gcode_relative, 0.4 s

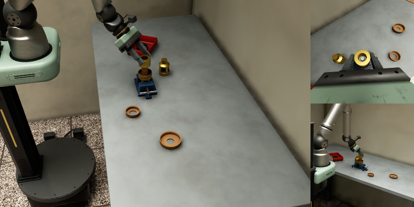R 479 -123 146, 57 -41 -72, -59 -81 0, 48. Camera 306 -1209 833, 15 75 -64, 98 -20 0

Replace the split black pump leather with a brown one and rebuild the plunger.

G91 G1 X0.7 Y0.2 Z-9.9 A0.0 B0.0 C0.0 S37.5
